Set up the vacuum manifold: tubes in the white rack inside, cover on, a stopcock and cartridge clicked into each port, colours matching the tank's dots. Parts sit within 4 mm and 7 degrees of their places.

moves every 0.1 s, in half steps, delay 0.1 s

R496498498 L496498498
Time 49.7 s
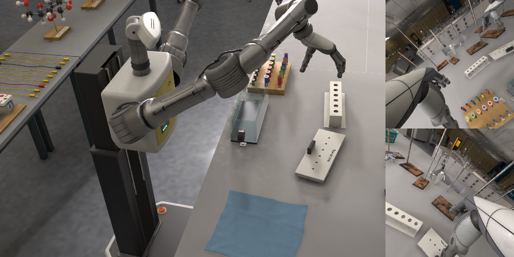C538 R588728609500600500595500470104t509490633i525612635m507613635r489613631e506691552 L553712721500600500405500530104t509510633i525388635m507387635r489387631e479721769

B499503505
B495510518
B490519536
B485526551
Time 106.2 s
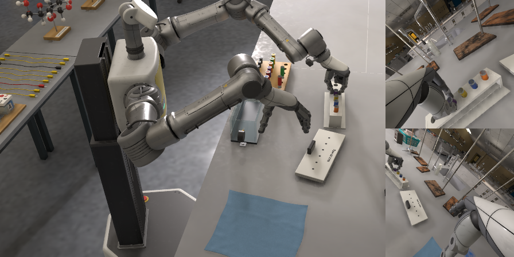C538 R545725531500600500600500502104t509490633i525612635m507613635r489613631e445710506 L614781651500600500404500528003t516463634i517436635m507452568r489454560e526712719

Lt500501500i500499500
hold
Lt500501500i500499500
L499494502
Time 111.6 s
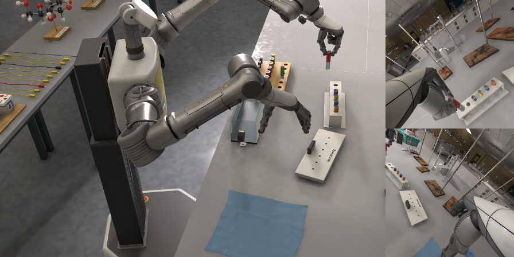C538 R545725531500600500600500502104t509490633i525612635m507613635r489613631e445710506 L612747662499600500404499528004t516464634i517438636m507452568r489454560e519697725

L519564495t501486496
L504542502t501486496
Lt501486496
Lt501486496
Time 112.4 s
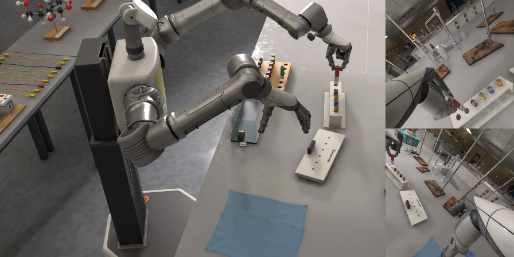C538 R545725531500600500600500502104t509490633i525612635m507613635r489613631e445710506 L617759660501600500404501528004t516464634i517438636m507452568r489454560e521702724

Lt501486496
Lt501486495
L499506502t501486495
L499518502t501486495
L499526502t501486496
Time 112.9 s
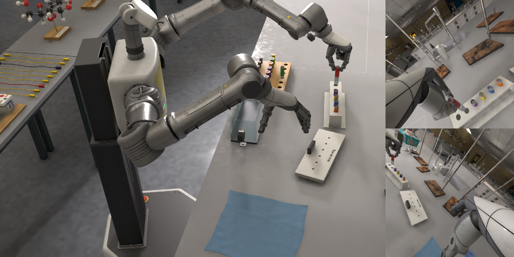C538 R545725531500600500600500502104t509490633i525612635m507613635r489613631e445710506 L617761660501600500404501528004t516464634i517438636m507452568r489454560e522703724

L499524502t501486496
L497518503t501486496
L497512503t501486496
L497508503t501486496
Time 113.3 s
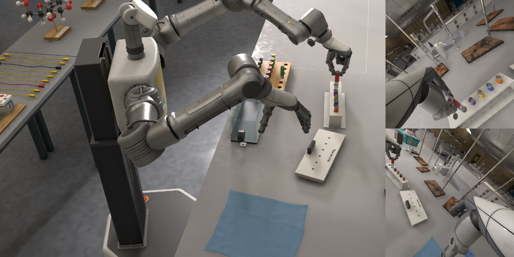C538 R545725531500600500600500502104t509490633i525612635m507613635r489613631e445710506 L617766660501600500404501528004t516464634i517438636m507452568r489454560e523705724

L497508501t501486496
L497508503t501486496
L497508503t501486496
L497504503t501486496
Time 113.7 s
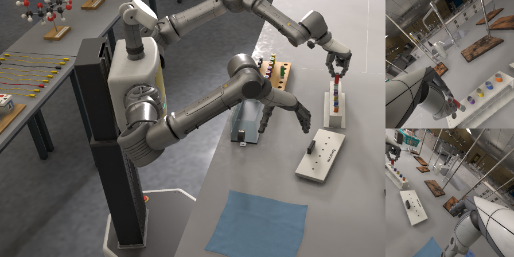C538 R545725531500600500600500502104t509490633i525612635m507613635r489613631e445710506 L617768660501600500404500528004t516464634i517438636m507452568r489454560e523706724

Lt501486496
L497498501t501486496
Lt501486496
Lt501486496
L497504503t501486496
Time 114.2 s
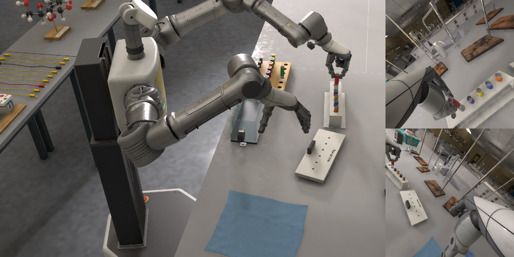C538 R545725531500600500600500502104t509490633i525612635m507613635r489613631e445710506 L617768660501600500404501528004t516464634i517438636m507452568r489454560e523706724

L497516503t501486496e504506491
L497530503t501486496
L497538503t501486496
L497540503t501486496
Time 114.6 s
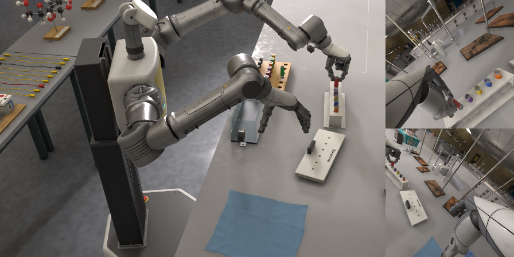C538 R545725531500600500600500502104t509490633i525612635m507613635r489613631e445710506 L617773660501600500404501528004t516464634i517438636m507452568r489454560e523707724

L498536504t501486496
L497528503t501486496
L497516503t501486496
L497506503t501486496
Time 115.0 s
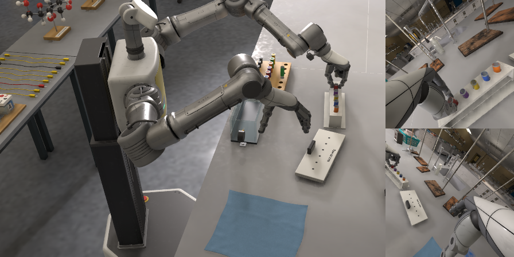C538 R545725531500600500600500502104t509490633i525612635m507613635r489613631e445710506 L617780660501600500404500528004t516464634i517438636m507452568r489454560e525711725

Lt501486496
Lt501486496
Lt501486496
Lt501486496
Lt500493498i501507498
L497496501t500501500i500501500
Li500499500
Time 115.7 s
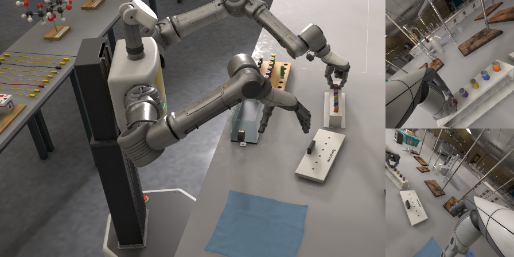C538 R545725531500600500600500502104t509490633i525612635m507613635r489613631e445710506 L617781660501600500404501528005t516465634i517437636m507452568r489454560e525711725

L497496503
Lt500500499i500499500
Lt500501500i500499500
L497486501t499505500i499495499m500500501r500500501
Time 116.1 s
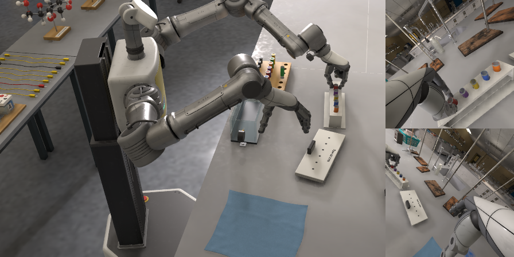C538 R545725531500600500600500502104t509490633i525612635m507613635r489613631e445710506 L617780660501600500404501528007t516467634i517435636m507452568r489454560e525711725

L497468503t499508500i499491499m500500502r500502505
L487442510t499506500m500501508r500503507e490472502
L473420521t500502500i500496500m500501505r500503507e480452517
L456418538t500499500m500503505r500501506
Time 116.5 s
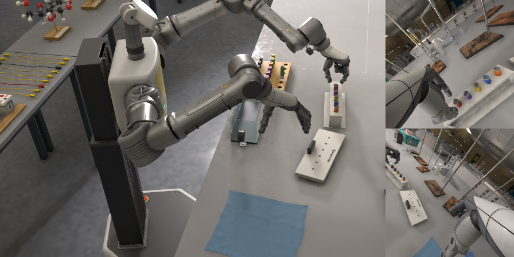C538 R545725531500600500600500502104t509490633i525612635m507613635r489613631e445710506 L616772661501600500404501528017t515473634i516427635m507453573r489456566e523707726

L437428556t500498500m499502504r500500504
L426446566
L421462573
L417480576m500499502r500500501e445468583
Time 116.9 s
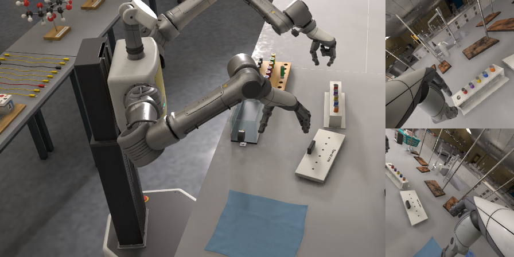C538 R545724532500600500600500502104t509490633i525612635m507613635r489613631e445710506 L600758675502600500404502528014t515471634i517427635m507455577r489457571e511694745

L413492576e441474581
L413506576
L415520577m500499501
L420536575m500499501
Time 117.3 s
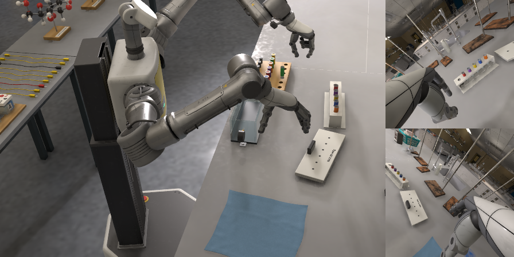C538 R545725531500600500600500502104t509490633i525612635m507613635r489613631e445710506 L583758690502600500404502528015t515471634i517427635m507454579r489457571e498691764

L425554568m500499501
L440570553m500499501
L458580536e489534535
L476572520
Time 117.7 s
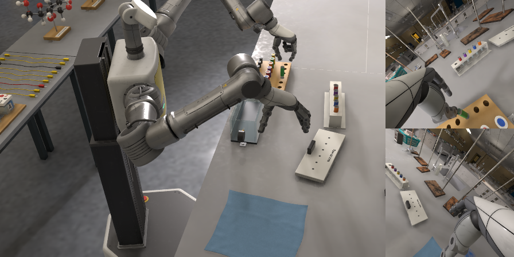C538 R545724532500600500600500502104t509490633i525612635m507613635r489613631e445710506 L570772701501600500404501528015t515471634i517427635m507453580r489457571e491697776

L490554509
L497532503
hold
hold
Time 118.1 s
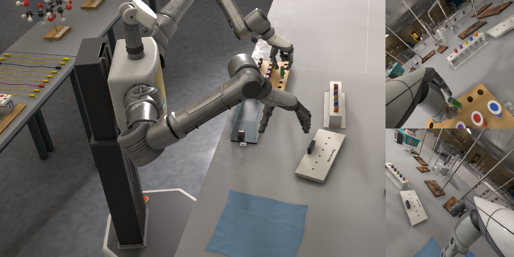C538 R545725531500600500600500502104t509490633i525612635m507613635r489613631e445710506 L569780702501600500404501528015t515471634i517427635m507453580r489457571e492701778

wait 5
L499500502
hold
hold
hold
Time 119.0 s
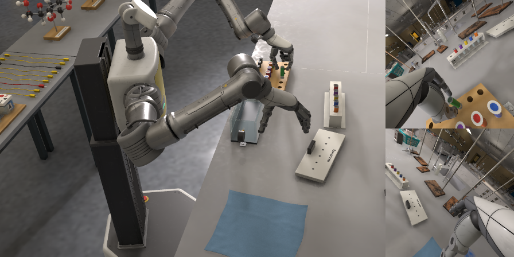C538 R545725531500600500600500502104t509490633i525612635m507613635r489613631e445710506 L569780702501600500404501528015t515471634i517427635m507453580r489457571e492701777

L497500501t501497500i500503500
L499502502t501495500i500505500
hold
Lt501496500i500505500
Lt500496500i500505500
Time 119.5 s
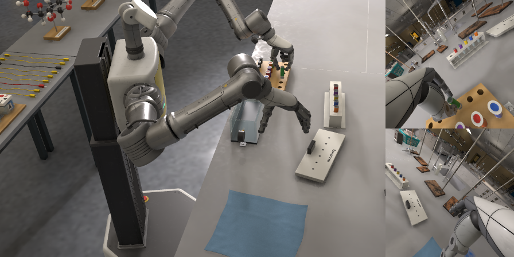C538 R545725531500600500600500502104t509490633i525612635m507613635r489613631e445710506 L570781702500600500404500528008t516466634i517432635m507453580r489457571e493702777

Li500505500
Lt501496500i501505500
L497496501t500498499i500503499
L497480501t500492497i501508497m500500498r500500498
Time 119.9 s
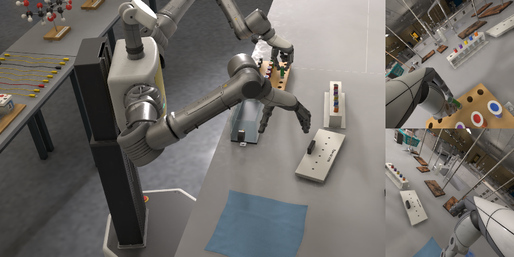C538 R545725531500600500600500502104t509490633i525612635m507613635r489613631e445710506 L570780702501600500404501528004t516465635i517435636m507453580r489457571e493701777

L499458502t501487496i502513495m500500496r500500497
L503428499t501486495i502513495r500500497
L509406493t501486496m500500497r500500497
L522396483t501486496m500500497r500500497e496446463
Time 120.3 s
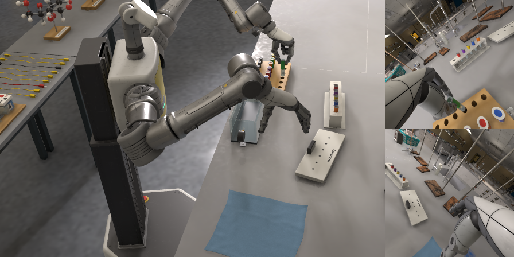C538 R545725532500600500600500502104t509490633i525612635m507613635r489613631e445710506 L571770702501600500404501528003t516464634i517437635m507453577r489457568e490698777

L538398473t501487496m500500497r500500497
L555408463t501487496m500500497r500499497
L568422453t501487496m500500497r500499497
L578440446t501487496m500500497r500499497
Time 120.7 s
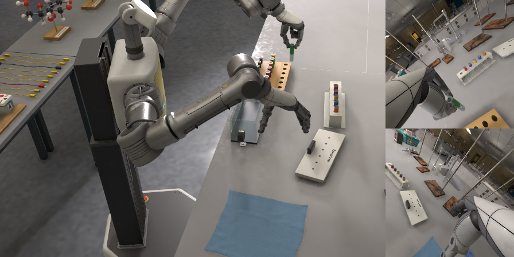C538 R545725531500600500600500502104t509490633i525612635m507613635r489613631e445710506 L582748694500600500404500528003t516463634i517437635m507452573r489456564e494687764

L584454442500500500500t501487496m500500497r500499497e561494409
L589472440t501487496m500500497e565506404
L591488439t501487496m500499497r500499498e569522401
L591514441t501487496r500498499e569538401
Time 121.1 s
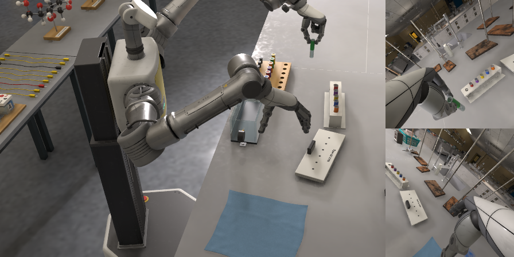C538 R545725531500600500600500502104t509490633i525612635m507613635r489613631e445710506 L601741680499600500404499528003t516463634i517437635m507452569r489455561e507687745

L585534443t501487496
L572560455t501487496
L554576466t501487496
L531570483t501487496
